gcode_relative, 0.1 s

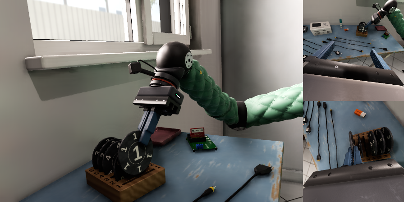R 759 -380 117, 53 33 -78, 46 -89 -6, 4. L 654 35 262, 47 -79 -40, -88 -47 -10, 110. Camera 863 120 292, -25 -95 -18, -96 27 -7

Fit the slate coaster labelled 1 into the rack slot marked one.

T1 G91 G1 X0.1 Y0.0 Z-1.9 A0.0 B0.0 C0.0 S0.4
T2 G91 G1 X0.0 Y0.1 Z0.0
